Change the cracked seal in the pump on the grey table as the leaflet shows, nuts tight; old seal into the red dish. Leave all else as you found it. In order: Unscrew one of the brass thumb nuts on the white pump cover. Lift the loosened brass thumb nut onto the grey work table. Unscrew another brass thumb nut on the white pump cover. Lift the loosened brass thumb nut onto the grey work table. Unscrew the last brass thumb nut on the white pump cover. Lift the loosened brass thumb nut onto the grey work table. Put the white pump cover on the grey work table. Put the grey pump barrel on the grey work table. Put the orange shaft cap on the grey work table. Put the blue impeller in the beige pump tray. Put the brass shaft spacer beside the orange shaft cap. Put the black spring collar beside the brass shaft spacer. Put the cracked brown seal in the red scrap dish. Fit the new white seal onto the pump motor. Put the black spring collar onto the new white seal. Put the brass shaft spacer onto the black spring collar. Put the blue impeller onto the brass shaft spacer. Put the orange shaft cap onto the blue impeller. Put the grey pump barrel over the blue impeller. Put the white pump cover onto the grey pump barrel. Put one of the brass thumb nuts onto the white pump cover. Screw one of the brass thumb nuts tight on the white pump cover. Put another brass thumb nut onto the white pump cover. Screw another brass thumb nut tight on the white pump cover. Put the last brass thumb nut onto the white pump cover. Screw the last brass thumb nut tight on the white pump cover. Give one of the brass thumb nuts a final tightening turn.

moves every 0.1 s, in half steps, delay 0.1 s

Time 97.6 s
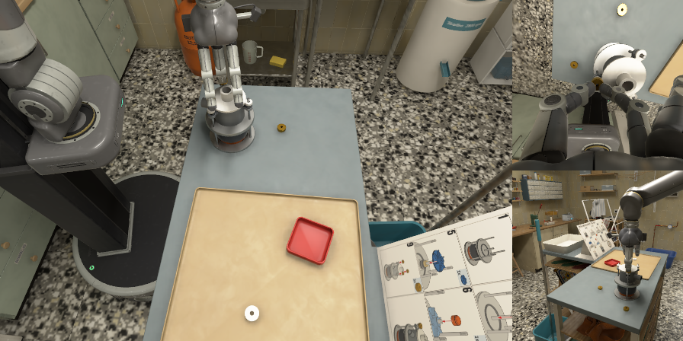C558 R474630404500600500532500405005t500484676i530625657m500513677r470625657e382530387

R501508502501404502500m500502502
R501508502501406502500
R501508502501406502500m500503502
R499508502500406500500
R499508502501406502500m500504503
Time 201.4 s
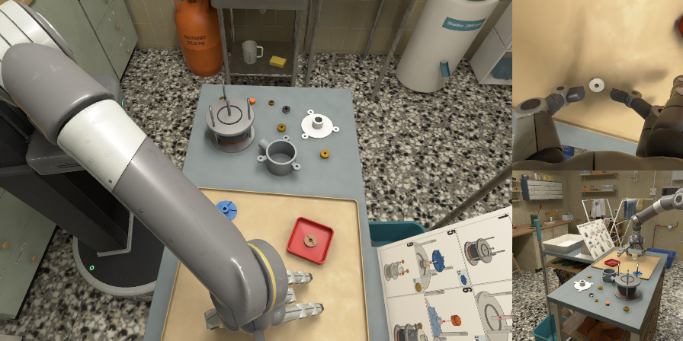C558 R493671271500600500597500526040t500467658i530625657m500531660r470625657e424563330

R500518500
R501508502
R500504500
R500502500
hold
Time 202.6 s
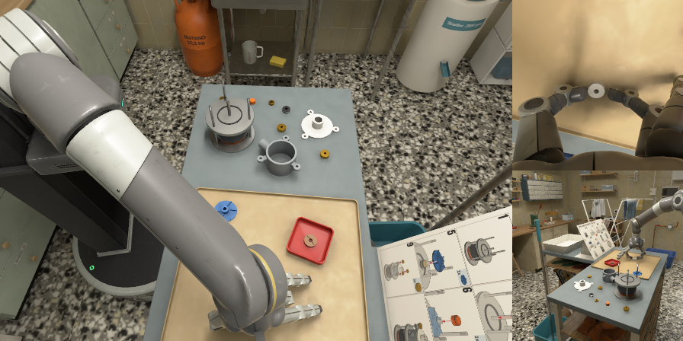C558 R493674271500600500596500526030t500472658i530625657m500526660r470625657e425564330

Rt500503500m500495500
Rt500503499m500495500
Rt500504499m500495500
Rt500500499m500499499
Rt500502498i500497503m500495497r500497503
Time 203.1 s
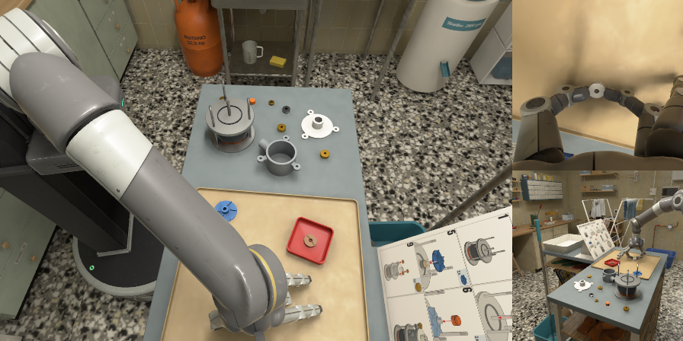C558 R493673271500600500596500526022t500475658i530625657m500520660r470625657e425564330

Ri500493506r500493506
R500498500t500504498i500493506m500494498r500493506
R501484502i500492506r500494505
R500466506t500505498i500492506m500493497r500493505
R496454530t500506498i500492506m500492497r500492506
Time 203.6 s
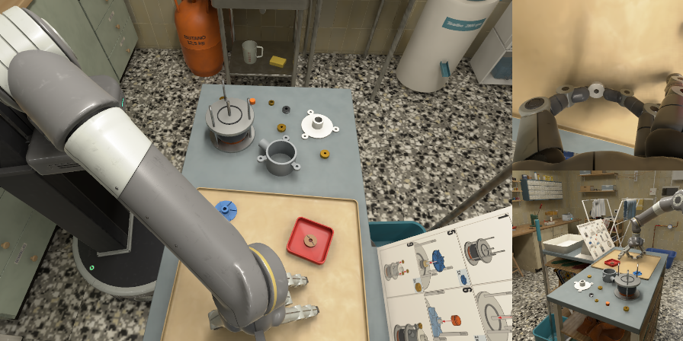C558 R493670272500600500597500526021t500475658i530615665m500519660r470617664e424562331

R493452558i500492505m500491496r500492505
R492452583t500507497i500492505m500490495r500492505
R489456603i500492505m500489495r500492505
R487458611i500492505r500492505
R486458614i500493504r500492504
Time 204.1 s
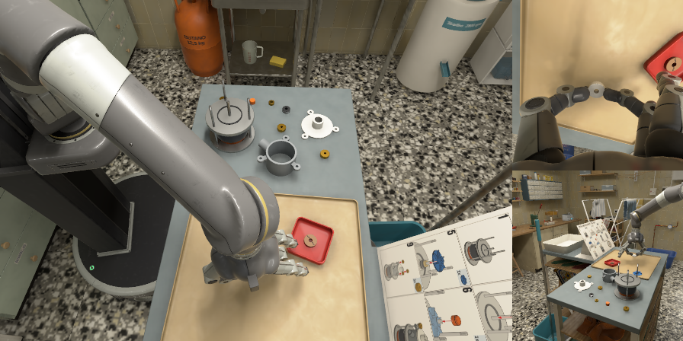C558 R491659292500600499596500526021t500475658i530604672m500519660r470605671e418550343

R486458614
R486458614
R488458615502502501500i500497501r500496502
R488460615
R488460615
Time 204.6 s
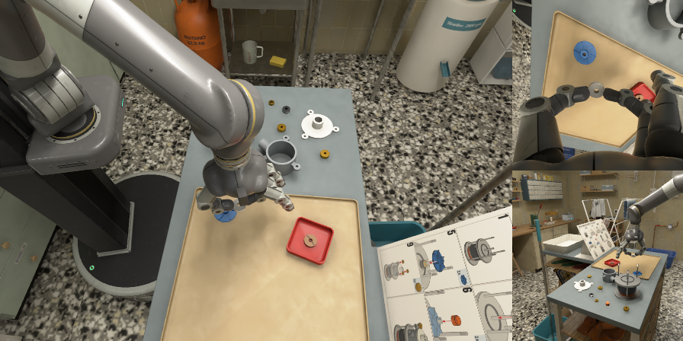C558 R486646327501600499597500525021t500475658i530597675m500519660r470596676e404536365

R488458615i500498501
R488458613
R488458613
R488458615
R488460615
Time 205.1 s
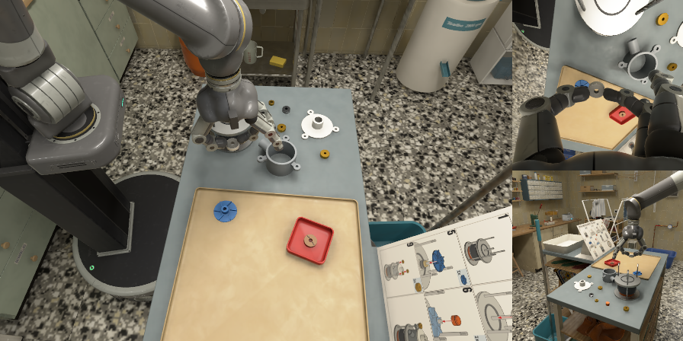C558 R482634359500600500597500525021t500475658i530595676m500519660r470595676e391531379

R488462609501502502500
R488464601
R491472588
R492484575
R495502555
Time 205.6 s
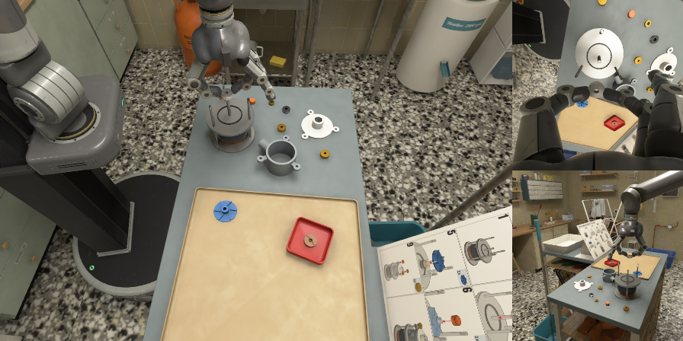C558 R479626384500600499597500524021t500475658i530595676m500519660r470595676e385530384

R496516536
R498520517
R502514506
R500508500
hold
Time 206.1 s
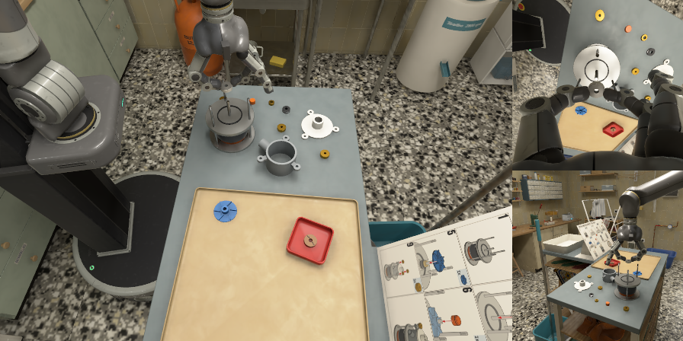C558 R479630391500600500597501524021t500475658i530595676m500519660r470595676e385530385

hold
hold
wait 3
R500516500
R500532500
R500540500
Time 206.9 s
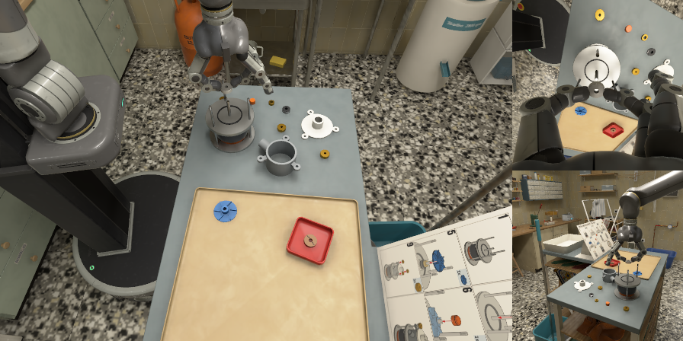C558 R479631391500600500597500524021t500475658i530595676m500519660r470595676e386530385

R500536500
R500526500
R500516500
R499512498
R499512498
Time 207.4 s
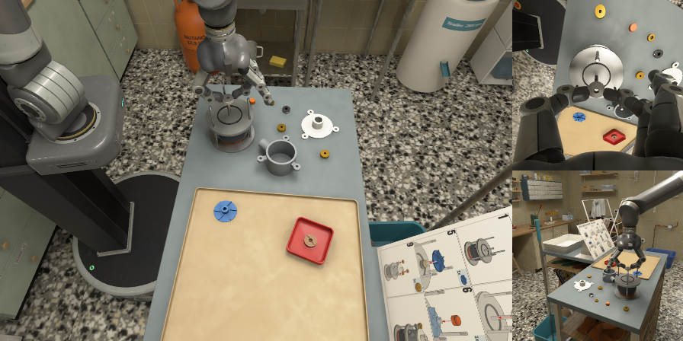C558 R479640391499600500597501524021t500475658i530595676m500519660r470595676e389530384

R500516500
R500522500
R500528500
R500532500
R500534500
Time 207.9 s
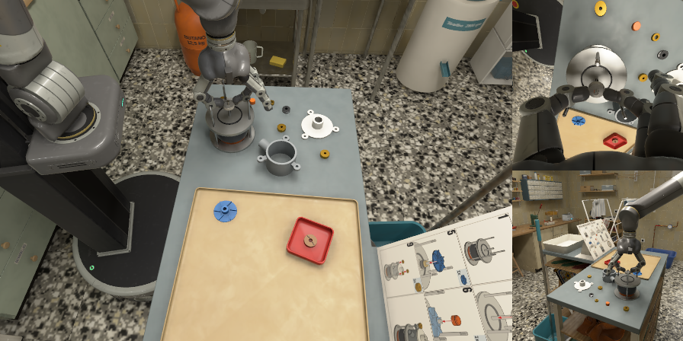C558 R479646391499600500597501524021t500475658i530595676m500519660r470595676e392531383

R500532500
R500522500
R500514500
R500508500
R500504500
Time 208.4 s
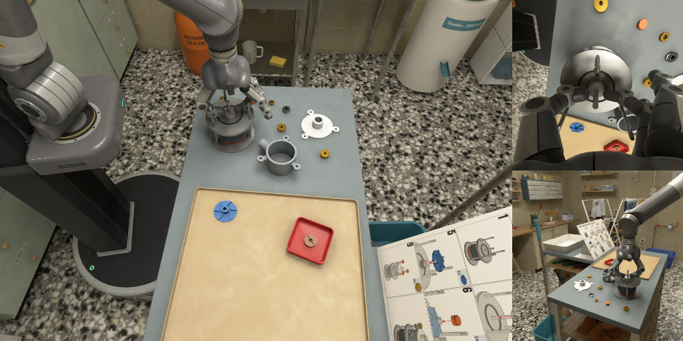C558 R479653391499600500597501524021t500475658i530595676m500519660r470595676e396532382

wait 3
Rt500504499m500494498
Rt500499500m500499500
Rt500498500m500501500
Rt500497500m500503500
Rt500496500m500505500
Rt500494500i500508496m500509500r500508496
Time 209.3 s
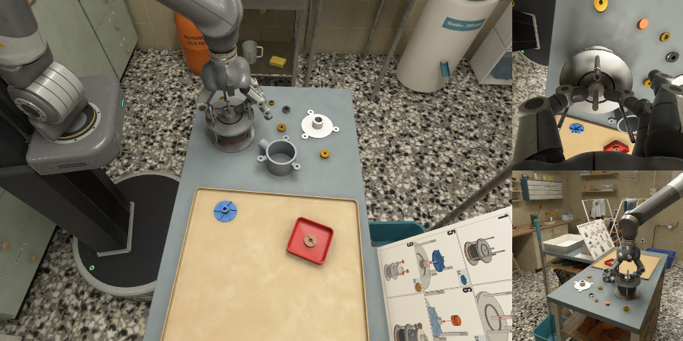C558 R479653391500600500597500525026t500472658i530595676m500521660r470595676e396532382

R500500500t500496500i500517491r500517491
Ri500520488r500523486
Ri500519487r500519487
Rr500510492
R500490500i500509492r500507494
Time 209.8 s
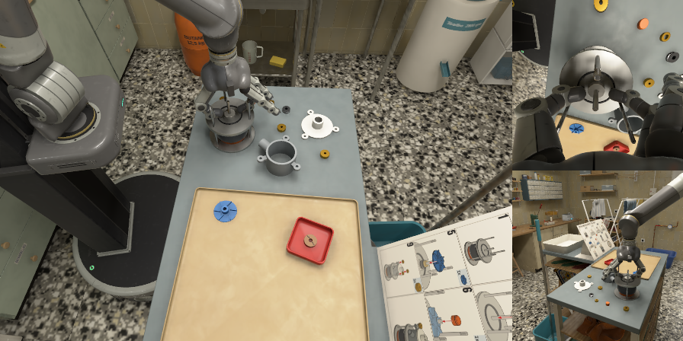C558 R479654391500600500597500524037t500469658i530617663m500529660r470618663e396532382

R500476500t500501500i500505495r500505496
R500454500i500504497
R498434501r500502498
R502414501
R505398503500498500500
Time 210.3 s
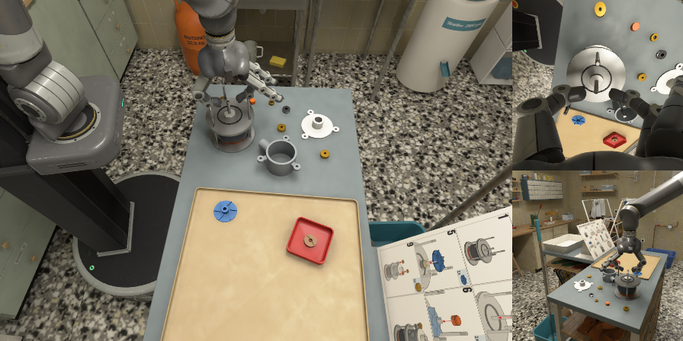C558 R479641391500600500597500524036t500469658i530625657m500529660r470623659e390531384

R529406515500490500500r500503497
R564430536501476502500
R593464551499464502500e591516475
R605490556501456502500
R602514555500456500500
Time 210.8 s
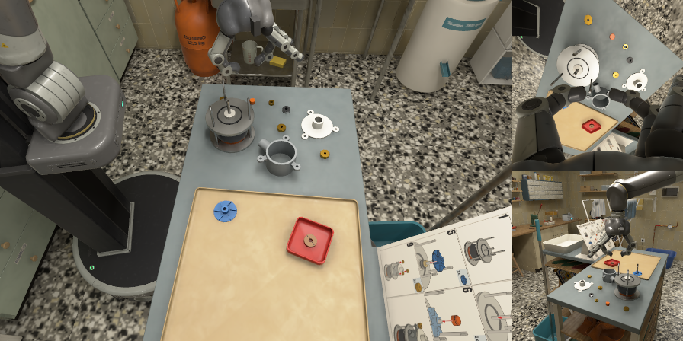C558 R494622400500600500590500544036t500469658i530624657m500529660r470622659e396532383

R596542555500458500500
R582572548500466500500
R561596535501480498500
R542606524501490496500
R527608515
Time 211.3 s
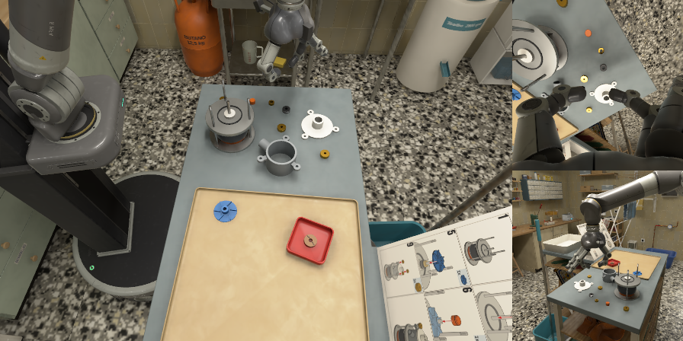C558 R515639412499600500573501569036t500469658i530624657m500529660r470622659e425543380

R515600510501500498500
R507588504
R502572501
R502558501e520518490
R500542500
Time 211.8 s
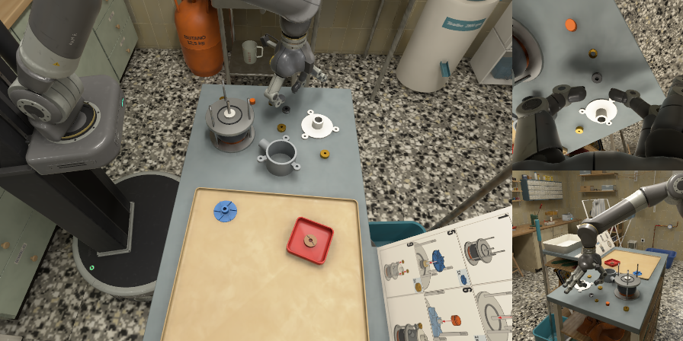C558 R519663414499600500572501569036t500469658i530624657m500529660r470622659e436551380

R499524498
R500510500
R498504501
R500502500
R500502500
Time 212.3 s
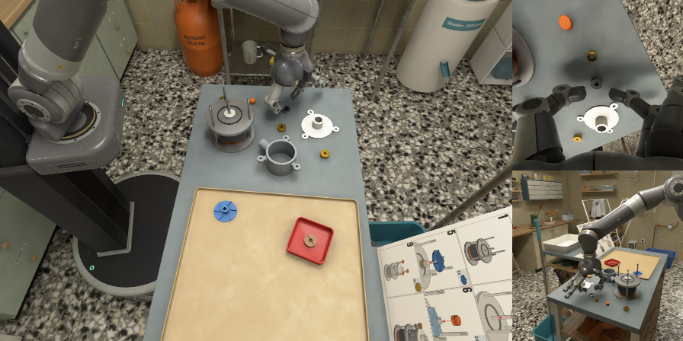C558 R519668414500600500572500569036t500469658i530624657m500529660r470622659e438553379

hold
hold
hold
R500516500t500501499m500498499r500502498
R500530500t500503498i500498502m500495498r500500499
R498528501t500501499i500500499m500498499r500502498
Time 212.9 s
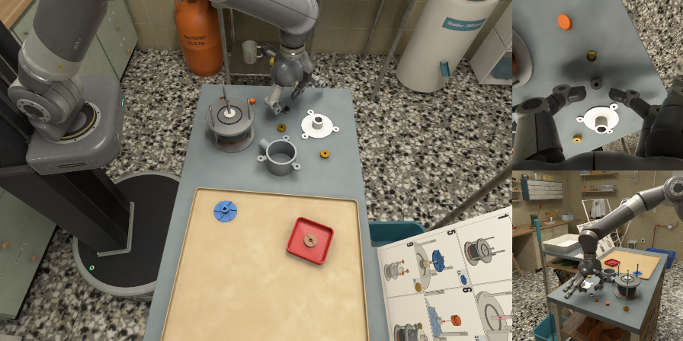C558 R519670414500600500572500569035t500470658i530624657m500528660r470622660e440554379

R498518501t500500501m500500501r500505496
R500508500t500499501r500505496
R500504500i500505496r500505496
R500502500i500505496m500501500
hold
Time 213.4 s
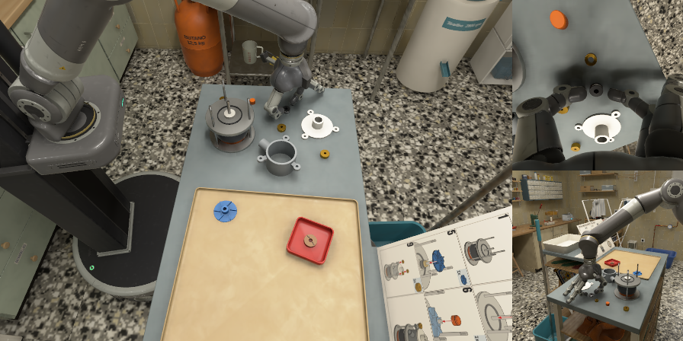C558 R518674414500600500572500569033t500470658i530621660m500527660r470624657e441555379

hold
Rt500506500m500495500
Rm500495500
Rt500505500m500495500
Rt500503500m500495500
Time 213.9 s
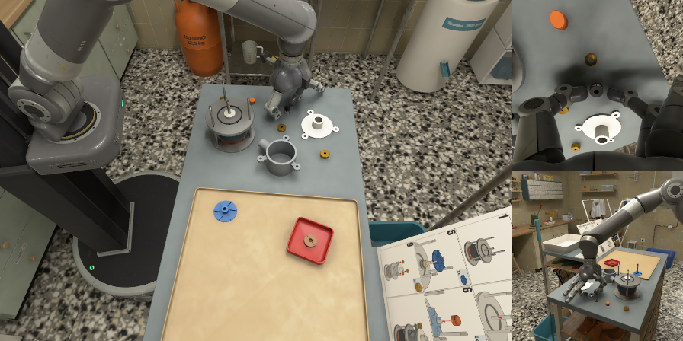C558 R519674414500600500572500569026t500474658i530625657m500523660r470625657e441555379

Rt500502500m500495500
Rt500503500m500495500
Rt500503500m500495500
Rt500504500m500495500
Rt500504499m500495500
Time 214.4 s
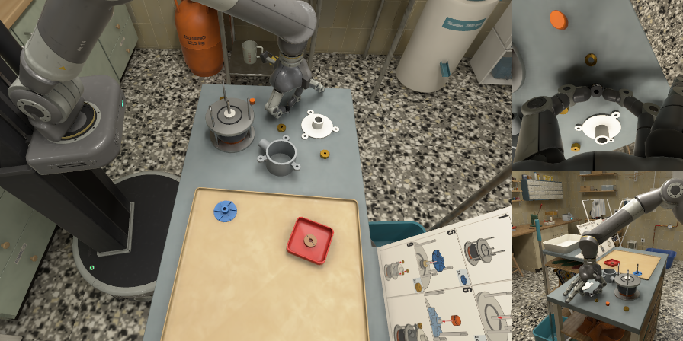C558 R519674414500600500572500569017t500477658i530625657m500517660r470625657e441555379

Rt500500499m500499500
Rt500502498i500499501m500496498r500497502
Rt500504497i500495505m500492496r500493506
Rt500506497i500492506m500490495r500493506
Ri500492507m500491495r500492506
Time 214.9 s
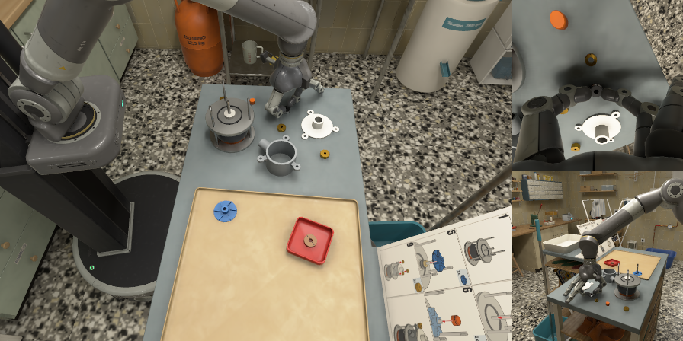C558 R519674414500600500572500569014t500478658i530620661m500516660r470620661e441555379

R500490500t500507497i500492506m500489495r500492506
R500474500i500492506r500492506
R499452498500502500500i500492506r500492505
R495430497500508500500i500497502r500492505
R488410495500514500500r500492505
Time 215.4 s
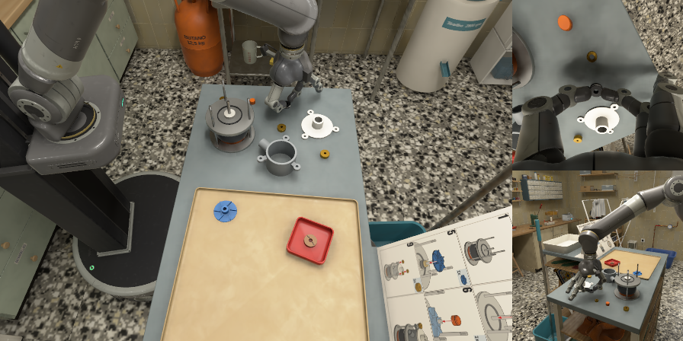C558 R518664414501600500574500567014t500478659i530608671m500515660r470608670e436551379

R478394489501520502500r500492505
R465390479501526502500i500499501r500492505
R450394470501530502500
R434406462499530502500
R419420454499530502500
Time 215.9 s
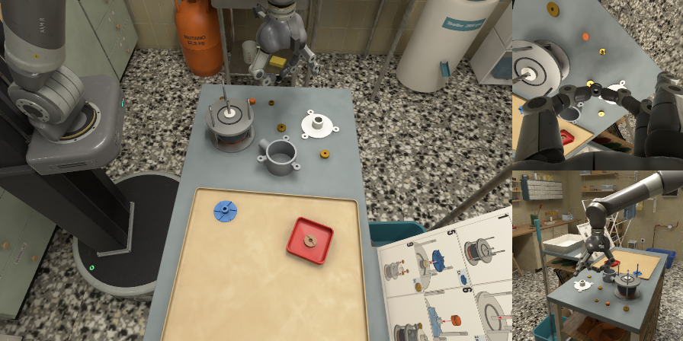C558 R507635407501600500588499547014t500478659i530607671m500515660r470598675e415538380

R411436450499530502500i500501499
R409450448501526502500
R414468451501520502500
R423486455499516502500i500497502r500501499
R443508466499510504500
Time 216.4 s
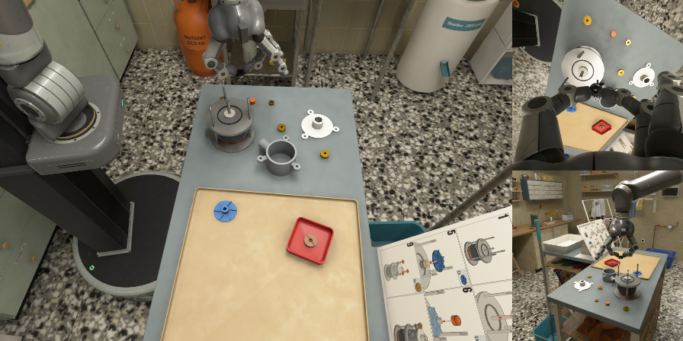C558 R483623394502600500596498526014t500478659i530607671m500515660r470598676e387530385

R466530480499504504500
R485534490i500499500r500498501
R495524495
R498512499
R500506500i500497502
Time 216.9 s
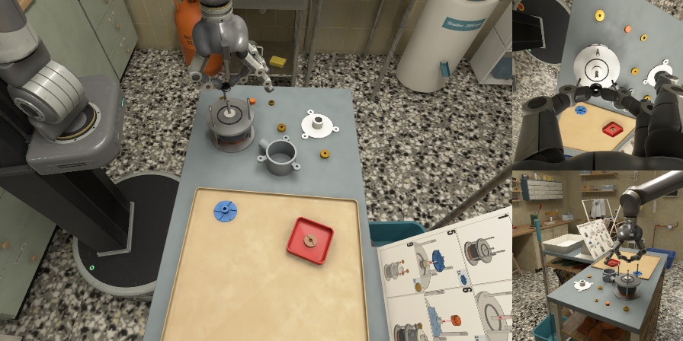C558 R479629391500600500597500525014t500478659i530604672m500515660r470597676e385530385

Ri500495503r500499500
R500502500
Ri500499500r500499500
hold
Ri500499500
Ri500497501
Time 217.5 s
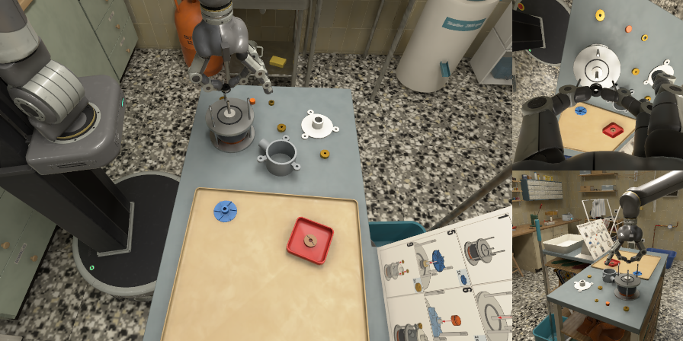C558 R479630391500600500597500525014t500478659i530600674m500515660r470595676e385530385

hold
Ri500496502m500490494
hold
R500508500
R500524500
R501536502
R502538501
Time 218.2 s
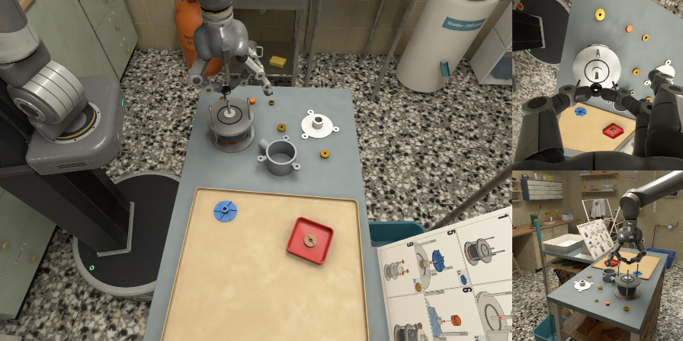C558 R479634391500600500597500525014t500478659i530595676m500515660r470595676e387530384

R500530500
R500520500
R500514500
R500512500
R500516500
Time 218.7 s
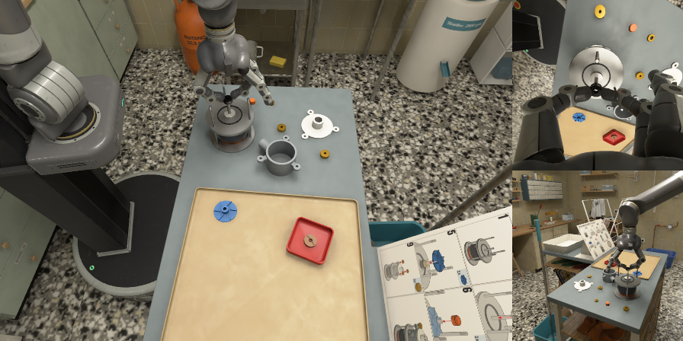C558 R479641391500600500597500525014t500478659i530595677m500515660r470595676e390530384

R500524500
R500532500
R500534500
R500530500
R500520500
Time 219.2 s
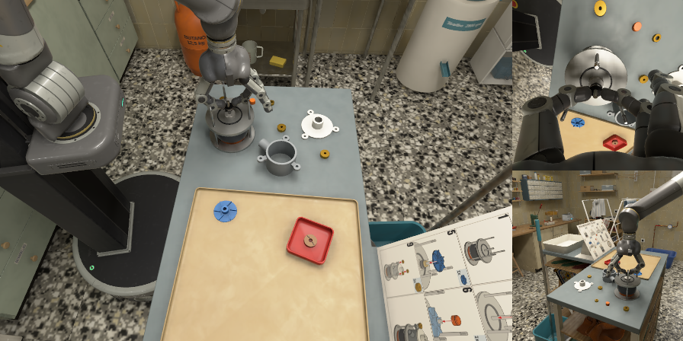C558 R479648391499600500597501525014t500478659i530595677m500515660r470595676e394531382

R499510498
R499506498
hold
R500502500
hold
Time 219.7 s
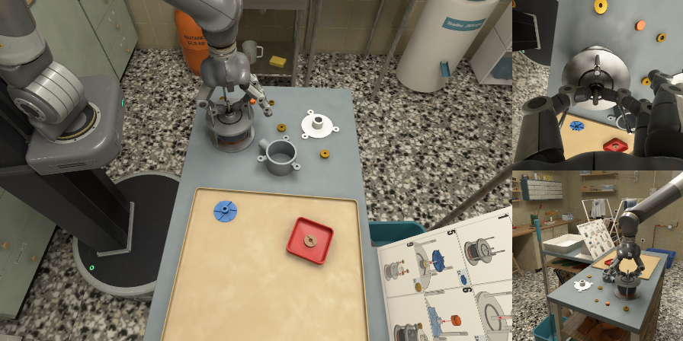C558 R479651391500600500597500525014t500478659i530595677m500515660r470595676e394531382

hold
Rt500504498m500495497
Rt500500501m500499500
Rt500498500m500501500
Rt500497500m500503500
Rt500495500m500505500
Rt500493500i500508496m500510500r500509496
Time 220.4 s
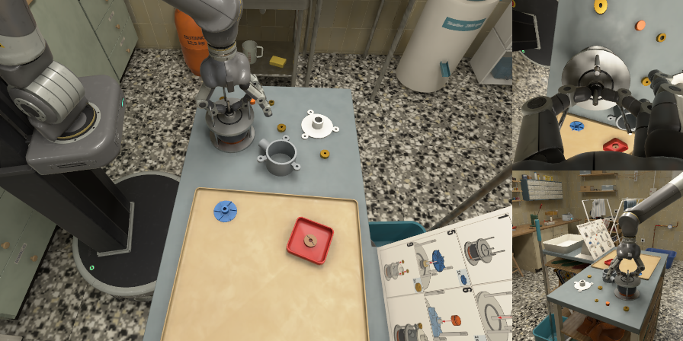C558 R479651391500600500597500525017t500476659i530595677m500517660r470595676e394531382

Rt500496499i500517491m500508500r500517491
Ri500518489r500520488
Rt500500499i500515490r500519487
Ri500511491r500513490
R500490500i500511491r500509493
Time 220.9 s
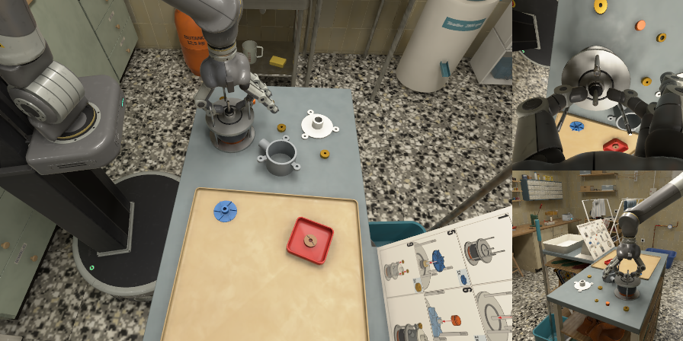C558 R479651391500600500597500525031t500472658i530614665m500525660r470618663e394531382

R500472500i500508493r500505496
R500448500
R500426500i500503498r500501499
R503406503500496500500
R511390511500490500500
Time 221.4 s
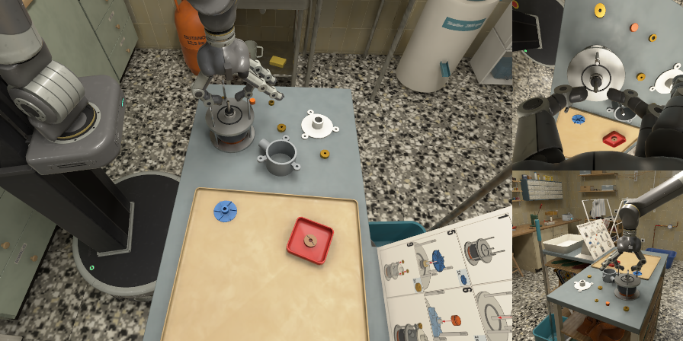C558 R479640391500600500597500525031t500472658i530624657m500526660r470623658e389530384

R532418535501478502500r500502498
R562478566501462502500
R584524585499450502500
R588538592498442501500r500503497e617530480
R580546588500438500500
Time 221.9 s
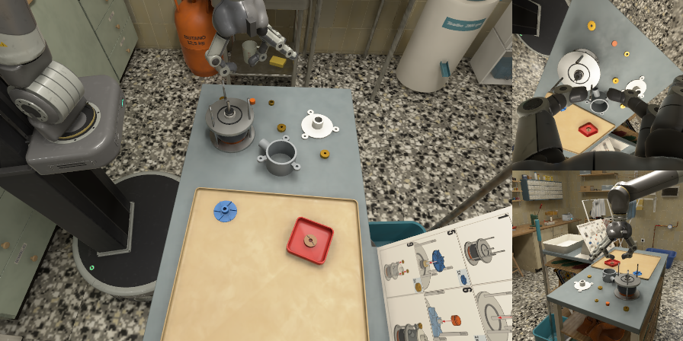C558 R493627406499600499583501555031t500472658i530625657m500526660r470622659e404534382

R571560578502436499500
R554584560501438498500
R530606533501444498500
R511608511503454497500
R504598505503466497500
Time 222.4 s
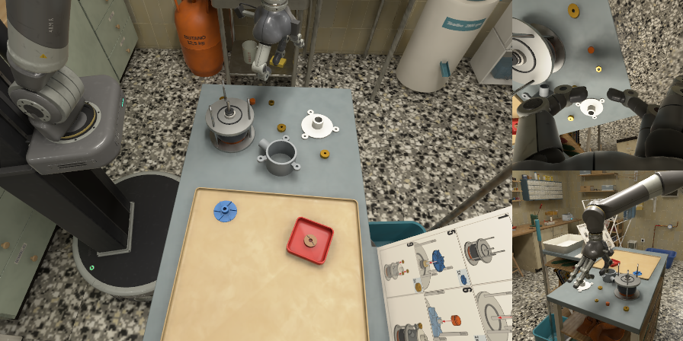C558 R507649421499600499541501591031t500472658i530625657m500526660r470622659e427545381

R501582504501478498500
R499566502501488498500
R498546501
R500526500
R500514500
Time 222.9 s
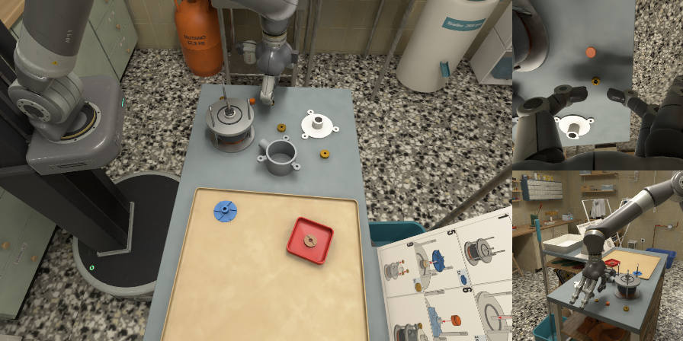C558 R508666422500600500527500596031t500472658i530625657m500526660r470622659e433549380

hold
R500502500
hold
hold
hold
R498516499m500499499r500502498
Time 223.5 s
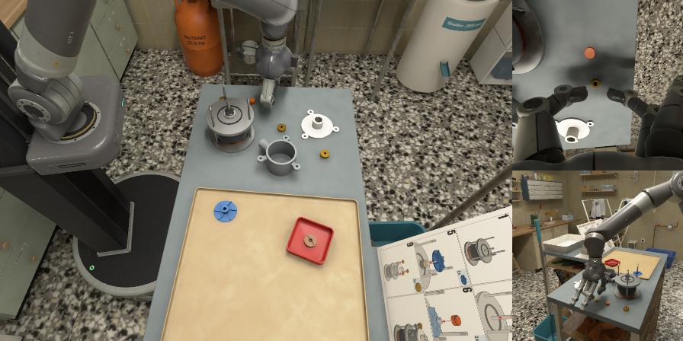C558 R508668422500600500528500596031t500472658i530625657m500526660r470622659e434549380

R498532499t500502499i500499501m500496498r500501499
R499530498t500501500i500499500m500499500r500503498
R499518498t500502499i500499501m500497499r500502498
R498510499t500501501i500501499m500501501r500503497
Ri500504496
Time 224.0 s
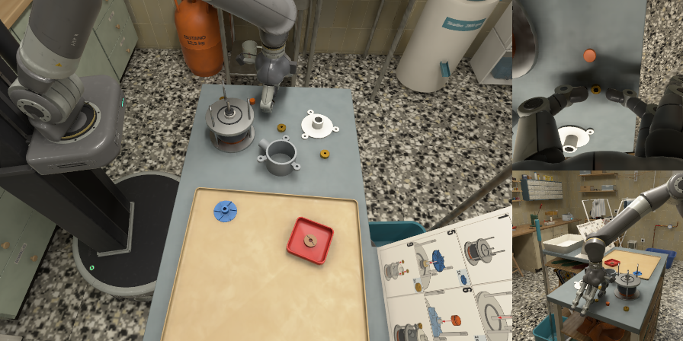C558 R507674422500600500528500596028t500473657i530622660m500524659r470623659e436551380

Ri500503497
R500500500
Ri500504497
hold
Ri500502498
hold
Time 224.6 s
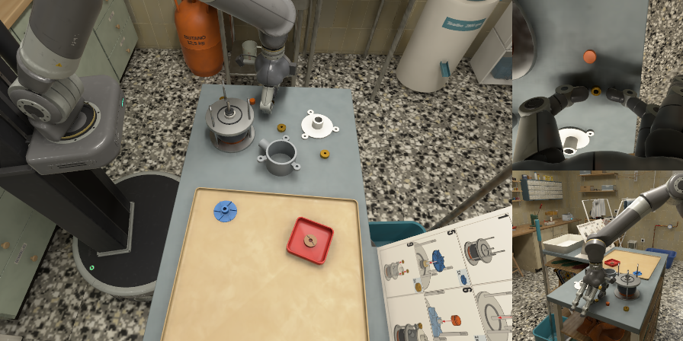C558 R507675422500600500528500596027t500473658i530624657m500524660r470625657e436551380

Rt500505500m500496500
Rm500495500
Rt500505500m500495500
Rt500504500m500495500
Rm500495500
